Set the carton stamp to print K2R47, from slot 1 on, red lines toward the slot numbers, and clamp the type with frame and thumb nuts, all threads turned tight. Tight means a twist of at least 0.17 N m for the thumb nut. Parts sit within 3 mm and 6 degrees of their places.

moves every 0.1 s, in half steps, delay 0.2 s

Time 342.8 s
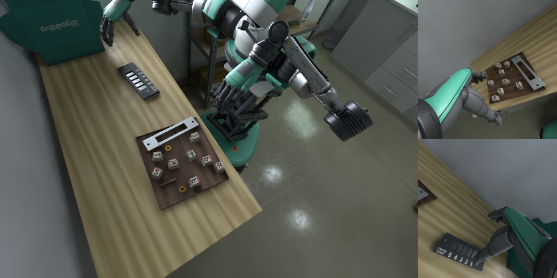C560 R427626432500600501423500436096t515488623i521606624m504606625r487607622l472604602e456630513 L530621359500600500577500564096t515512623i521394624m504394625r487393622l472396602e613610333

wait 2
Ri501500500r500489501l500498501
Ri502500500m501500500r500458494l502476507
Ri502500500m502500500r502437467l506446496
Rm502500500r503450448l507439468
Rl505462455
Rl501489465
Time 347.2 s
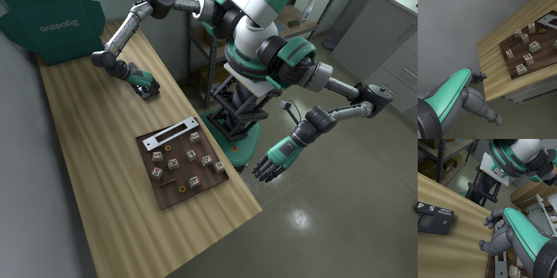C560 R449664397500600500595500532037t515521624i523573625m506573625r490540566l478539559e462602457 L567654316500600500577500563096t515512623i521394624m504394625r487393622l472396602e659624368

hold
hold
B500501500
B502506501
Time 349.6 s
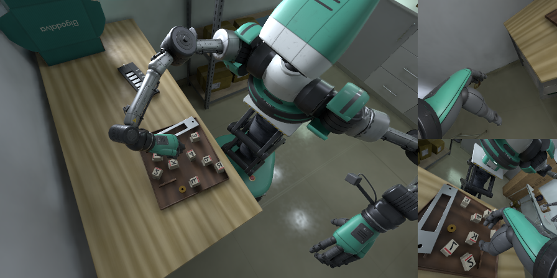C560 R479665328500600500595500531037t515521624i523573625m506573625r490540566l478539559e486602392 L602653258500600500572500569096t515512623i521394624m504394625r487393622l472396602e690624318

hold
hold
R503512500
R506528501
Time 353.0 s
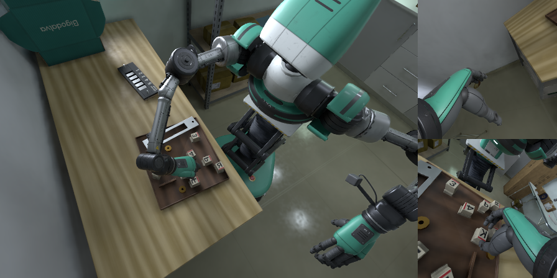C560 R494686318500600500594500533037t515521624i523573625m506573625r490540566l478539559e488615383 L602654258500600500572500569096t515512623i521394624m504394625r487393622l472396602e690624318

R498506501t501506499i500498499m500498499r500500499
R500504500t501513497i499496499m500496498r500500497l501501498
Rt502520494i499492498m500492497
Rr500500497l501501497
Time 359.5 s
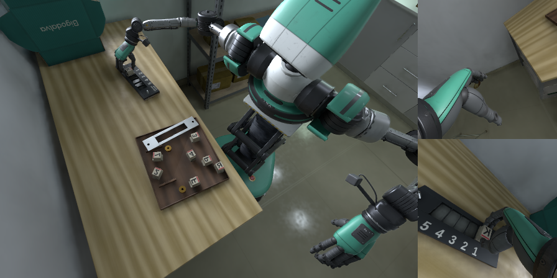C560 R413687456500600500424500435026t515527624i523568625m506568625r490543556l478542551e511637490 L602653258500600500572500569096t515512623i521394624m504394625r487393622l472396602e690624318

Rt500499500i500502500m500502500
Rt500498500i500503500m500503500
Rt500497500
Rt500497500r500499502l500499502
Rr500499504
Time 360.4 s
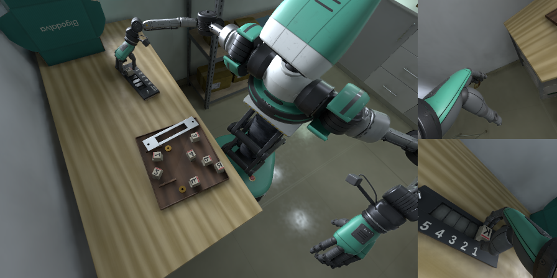C560 R413687456500600500424500435037t515521624i524573625m506573625r490540561l478540555e511637490 L602653258500600500572500569096t515512623i521394624m504394625r487393622l472396602e690624318

R508418484498500501500r500500502
R519416457494498505500r500500502l500500501
R535436424487496513500l500500501e522516508
R545460401480494520500r500500501e537532512
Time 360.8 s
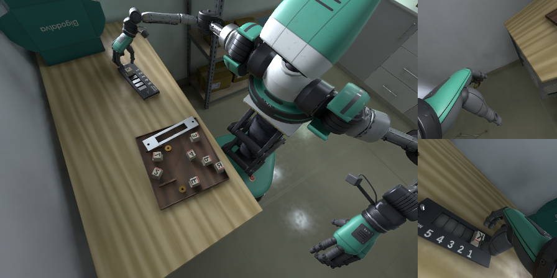C560 R414673453499600499424498435038t515520624i524573625m506573625r490540565l478540558e511636490 L602653258500600500572500569096t515512623i521394624m504394625r487393622l472396602e690624318

R550480392474492528500e547540511
R553494390468488533500e552546508
R552500388462484535500l501499501e554550504
R550504389460484534500e545552495
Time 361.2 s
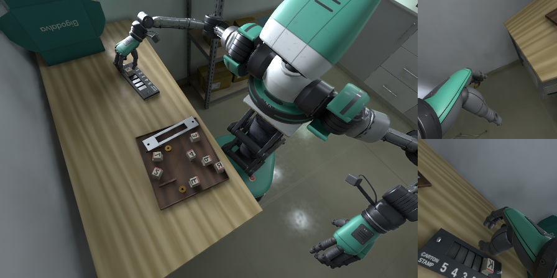C560 R423666431482597483430475433038t515520624i524573625m506573625r490540566l478540559e519642493 L602653258500600500572500569096t515512623i521394624m504394625r487393622l472396602e690624318

R549504388460482534500e534546491
R549504388464480528500e512512499
R546504387469482522500e486486501
R546506387478482514500e459468499
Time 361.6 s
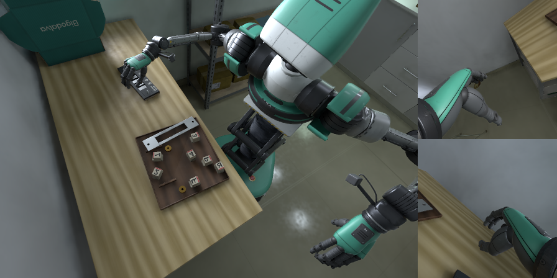C560 R433665405463581454450441437038t515520624i524573625m506573625r490540566l479539559e528652492 L602653258500600500572500569096t515512623i521394624m504394625r487393622l472396602e690624318

R543502387488482507500e425432495
R535502406498486501500
R523500436506490498500
R518498455508492494500
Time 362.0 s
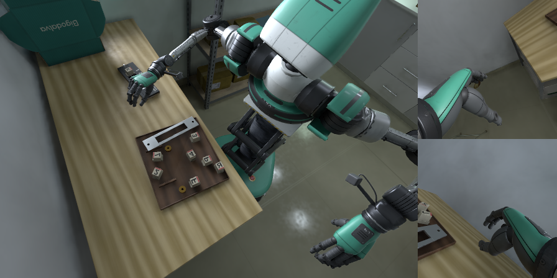C560 R443666381463570439464429439038t515520624i524573625m506573625r490540566l479539559e519643493 L602653258500600500572500569096t515512623i521394624m504394625r487393622l472396602e690624318

R516498462508494494500
R516500462509494495500
R513500462512494496500
R512498463511494494500
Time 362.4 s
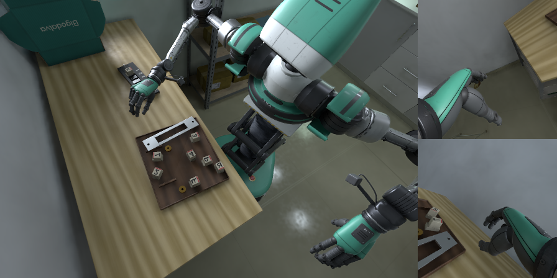C560 R447666370469575441465434434038t515520624i524573625m506573625r490540566l479539559e506624488 L602653258500600500572500569096t515512623i521394624m504394625r487393622l472396602e690624318

R511498469511496494500e474478477
R510496474510496497500e480480480
R509496475510496497500e479476476
R509498473511496494500e477476475
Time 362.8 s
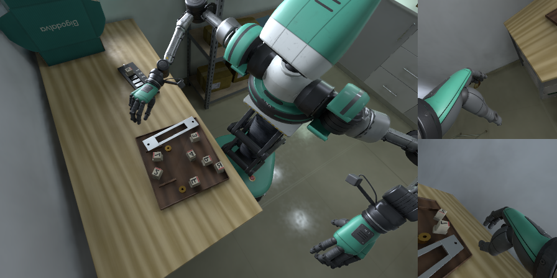C560 R449666363474581447465441427038t515520624i524573625m506573625r490540566l479539559e498616482 L602653258500600500572500569096t515512623i521394624m504394625r487393622l472396602e690624318

R509498473511496494500e478480472
R509496475512496496500e481478472
R509498475512496496500
R510498474511498494500
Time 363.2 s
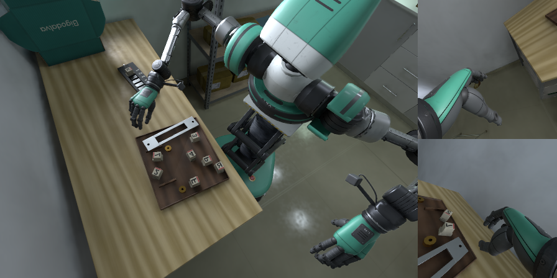C560 R451666358479586453465449421038t515520624i524573625m506573625r490540566l479539559e494611477 L602653258500600500572500569096t515512623i521394624m504394625r487393622l472396602e690624318

R509496473511496494500
R511496469513496494500
R514498463515496493500e484440441
R516498459517496492500e488436430
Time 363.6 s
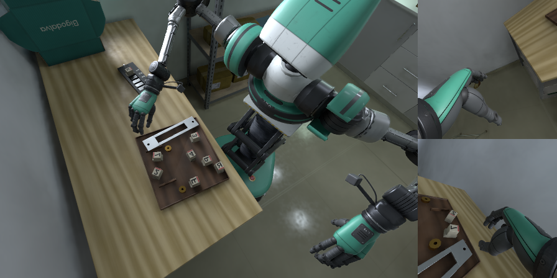C560 R453666353484591461466458416038t515520624i524573625m506573625r490540566l479539559e490603470 L602653258500600500572500569096t515512623i521394624m504394625r487393622l472396602e690624318

R515498458518496494500e497424416
R515500458519496492500e511414400
R516500459519496492500e532402378
R512498460516498495500e543414380
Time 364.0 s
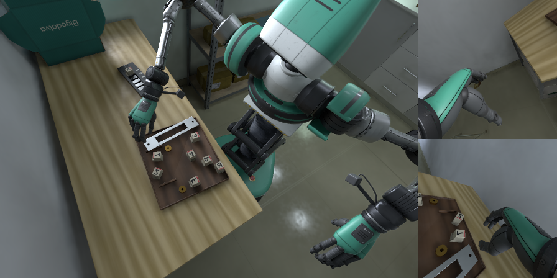C560 R456666344490596473466471410038t515520624i524573625m506573625r490540566l479539559e487588454 L602653258500600500572500569096t515512623i521394624m504394625r487393622l472396602e690624318

R505496468512500499500e521462430
R507498477509500498500e495504481
R509502483506498495500e485516497
R509502483506498495500e487514493
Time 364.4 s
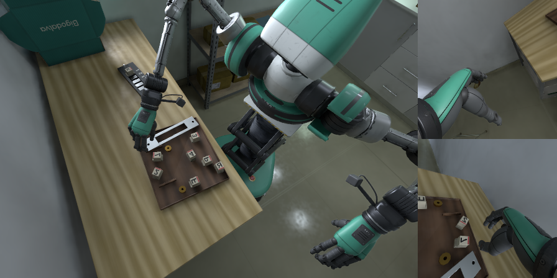C560 R459666337493598484467483407038t515520624i524573625m506573625r490540566l479539559e493573431 L603654258500600500572500569096t515512623i521394624m504394625r487393622l472396602e690624318

R510500480508498497500e487514490
R511502479508498497500e487516490
R508500478506498498500e487516487
R507502479506498498500e489514486
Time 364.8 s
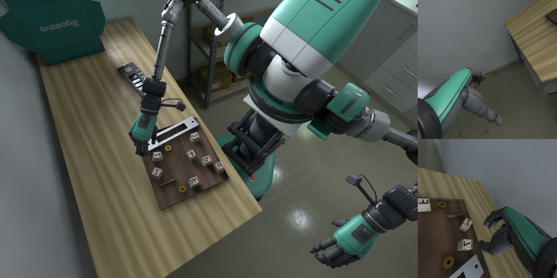C560 R461667333497599490468489406038t515520624i524573625m506573625r490540566l479539559e490576430 L602653258500600500572500569096t515512623i521394624m504394625r487393622l472396602e690624318

R507500479506500498500e490514485
R508502478507500499500e489514483
R509504475507498499500e490516480
R516520459506498498500e486524460
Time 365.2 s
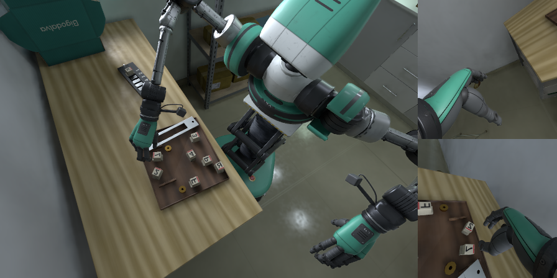C560 R463667328498600495468494405038t515520624i524573625m506573625r490540566l479539559e487579427 L602654258500600500572500569096t515512623i521394624m504394625r487393622l472396602e690624318

R525542442508500497500e478544443
R519548452e478546456
R506546482502500499500e481540482
R502528499e486528498
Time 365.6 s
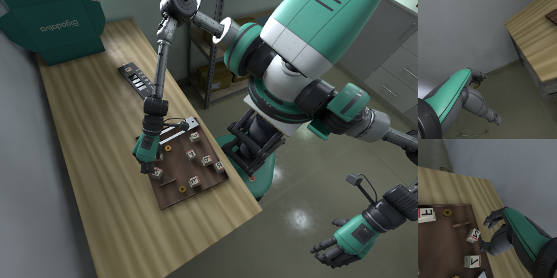C560 R467673319500600500469500405038t515520624i524573625m506573625r490540566l479539559e484585419 L602653258500600500572500569096t515512623i521394624m504394625r487393622l472396602e690624318

R500514503e490520503
Re494512505
hold
R500502500e493512508
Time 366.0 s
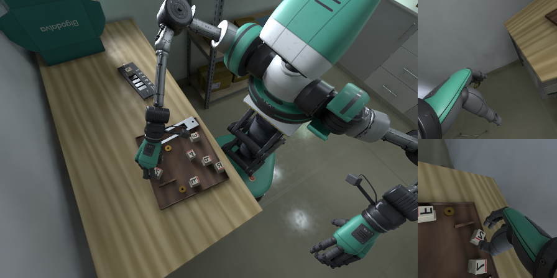C560 R467679318500600500469501405038t515520624i524573625m506573625r490540566l479539559e481592416 L602653258500600500572500569096t515512623i521394624m504394625r487393622l472396602e690624318

Re492514509
hold
hold
hold
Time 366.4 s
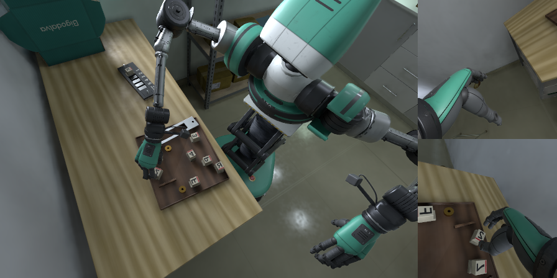C560 R467679318500600500469500405038t515520624i524573625m506573625r490540566l479539559e479595418 L602653258500600500572500569096t515512623i521394624m504394625r487393622l472396602e690624318

hold
R500514500e493518501
R497528500e489530499
R497538500e491528495
R499536498t500502500i500498500m500498500
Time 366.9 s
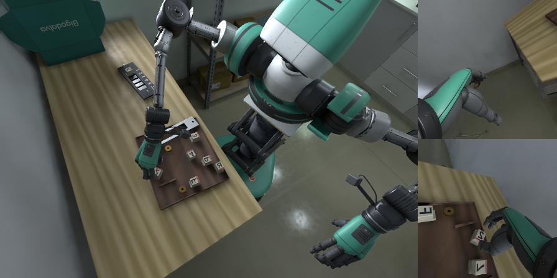C560 R467680318500600500469500405038t515520624i524573625m506573625r490540566l479539559e479596418 L602654258500600500572500569096t515512623i521394624m504394625r487393622l472396602e690624318

R500526500t500508500i500492500m500492500
R501516502t500506500i500494500m501494500
R501508502t500506499i500498499m500498499r500500499l500500499
Rt501513497i499496499m500496498r500500497l500500498
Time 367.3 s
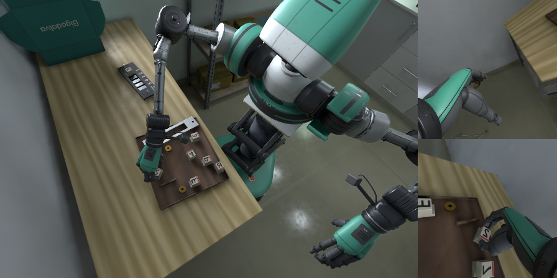C560 R466688318500600500469501405033t515523624i524570625m506571625r490540566l479539559e477601416 L602653258500600500572500569096t515512623i521394624m504394625r487393622l472396602e690624318

R500504500t502520494i499492498m500492497l501500497
Ri499491498m500491497r500500497
Rt502519495i499490498m500490497r500500497l501501497
Rm499490497r500500497
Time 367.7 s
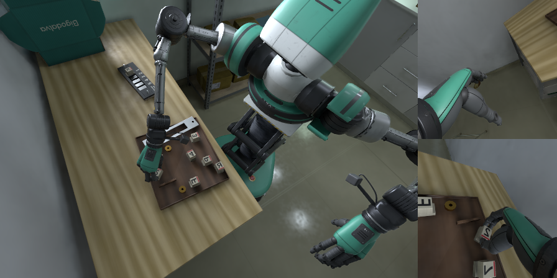C560 R466688318500600500469500405026t515527624i524568625m506568624r490540563l479539557e477601416 L602653258500600500572500569096t515512623i521394624m504394625r487393622l472396602e690624318

R501500502r500500497l500500498
R501482502r500500497l500500498
R498460504
R494432515
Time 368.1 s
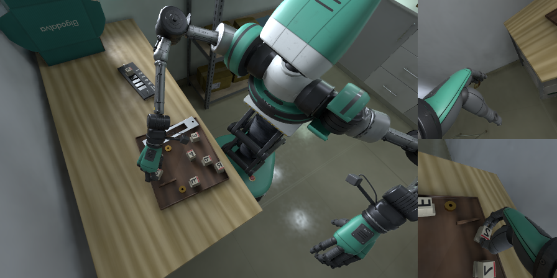C560 R466688318500600500469500405026t516527624i524568625m506568625r490540560l479540554e477601416 L602654258500600500572500569096t515512623i521394624m504394625r487393622l472396602e690624318

R489418534t501519494i499490497m500491497r500501498l500501498
R475430568500502500500
R464458600500506500500
R456480616500508500500r499501499l500501499
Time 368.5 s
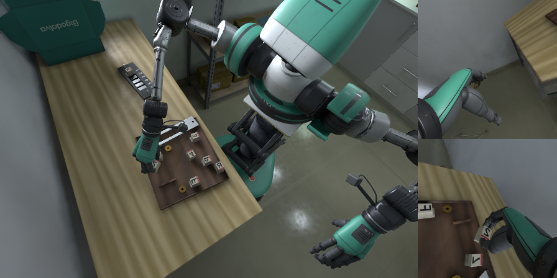C560 R464673323500600500469500405026t515527624i524568625m506568625r490541557l479540552e478596423 L602653258500600500572500569096t515512623i521394624m504394625r487393622l472396602e690624318

R456492619500510500500
R456500619502514499500
R456502619502516499500r500502499
R456502619503518500500
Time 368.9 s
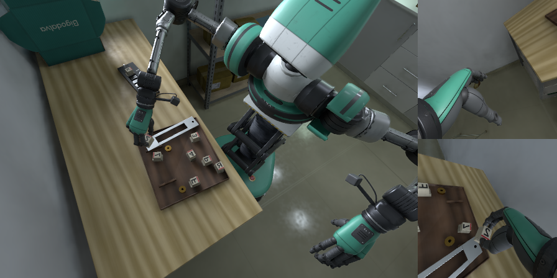C560 R455669348500600499462499408026t515527624i524568625m506568625r490542556l478542551e480600448 L602653258500600500572500569096t515512623i521394624m504394625r487393622l472396602e690624318

R456502619503518500500
R453500618502520499500
R453500618502520499500e554614562
R456502619503520500500e557598547
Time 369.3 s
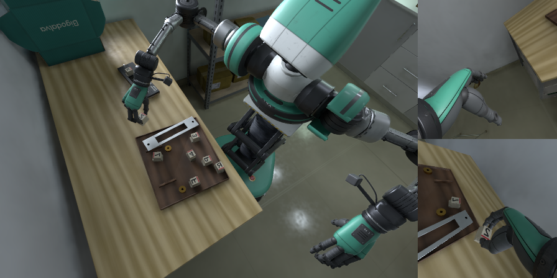C560 R446669373500600499450499413026t515527624i524568625m506568625r490543556l478542551e488617471 L602653258500600500572500569096t515512623i521394624m504394625r487393622l472396602e690624318

R456502621503520500500e556578535
R454502620503520500500
R454502620503520500500
R453500621503518500500
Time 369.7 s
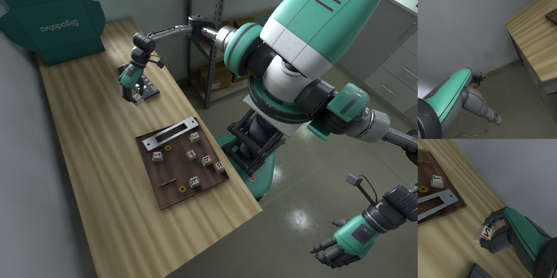C560 R437669398500600499438499422026t515527624i524568625m506568625r490543556l478542551e500639482 L602654258500600500572500569096t515512623i521394624m504394625r487393622l472396602e690624318

R453500621502516499500
R454500620502514499500
R455502617501512502500e518508506
R457506610501508502500
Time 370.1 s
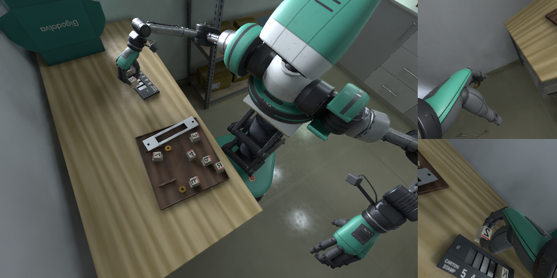C560 R427670424500600499428500430026t515527624i524568625m506568625r490543556l478542551e509649485 L602653258500600500572500569096t515512623i521394624m504394625r487393622l472396602e690624318

R463512598503506500500
R473520569
R485524540
R494522518
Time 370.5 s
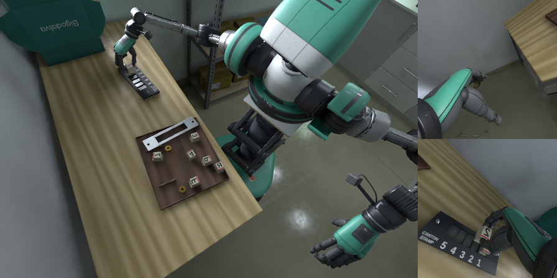C560 R419672446500600500425500434026t515527624i524568625m506568625r490543556l478542551e511650485 L602653258500600500572500569096t515512623i521394624m504394625r487393622l472396602e690624318

R499516506
R500510500
hold
R500502500
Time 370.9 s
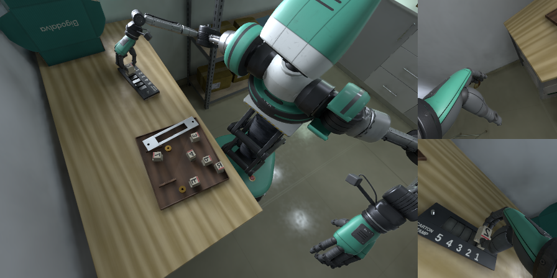C560 R418676450500600500425500434026t515527624i524568625m506568625r490543556l478542551e512651485 L602653258500600500572500569096t515512623i521394624m504394625r487393622l472396602e690624318

hold
hold
Rt503519494
hold
hold
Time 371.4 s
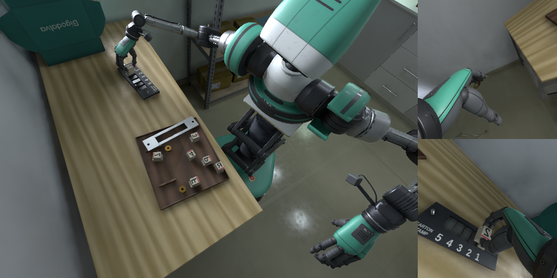C560 R418677450500600500424500434026t515527624i524568625m506568625r490543556l478542551e512652485 L602653258500600500572500569096t515512623i521394624m504394625r487393622l472396602e690624318

R501512502
R502526503500502500500
R501530502
R500528500
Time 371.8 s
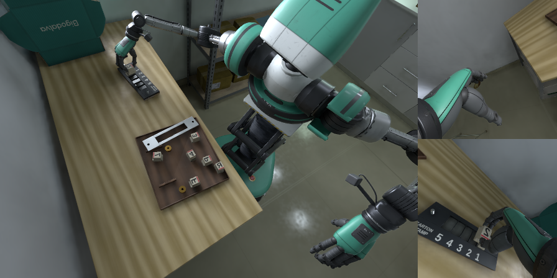C560 R418678450500600500425500434026t516527624i524568625m506568625r490543556l478542551e512652485 L602653258500600500572500569096t515512623i521394624m504394625r487393622l472396602e690624318

R500520500
R500512500
R500510500
R500510500
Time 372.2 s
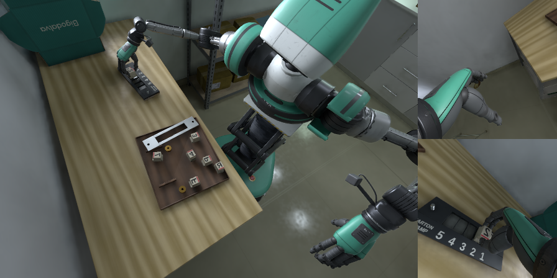C560 R418684450500600500424501435026t516527624i524568625m506568625r490543556l478542551e514654485 L602653258500600500572500569096t515512623i521394624m504394625r487393622l472396602e690624318

R500510500
R500508500
R500506500
hold
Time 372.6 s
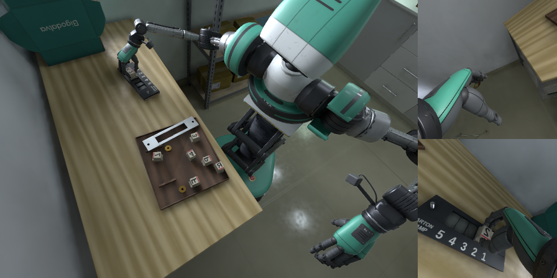C560 R418686450500600500424501435026t516527624i524568625m506568625r490543556l478542551e514655485 L602653258500600500572500569096t515512623i521394624m504394625r487393622l472396602e690624318

R500502500
hold
hold
Rt501519494
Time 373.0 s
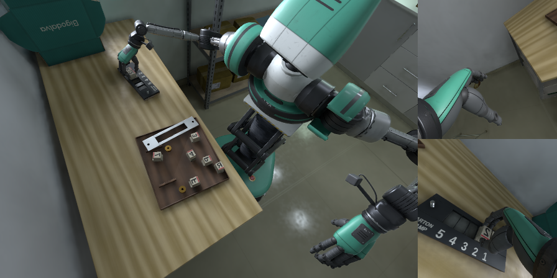C560 R418687450500600500424501435026t516527624i524568625m506568625r490543556l478542551e514655485 L602653258500600500572500569096t515512623i521394624m504394625r487393622l472396602e690624318

hold
hold
Rt500510498i499495499m500495499
Rt501500500i500500501m500499500
Rt500499500i500501500m500501500
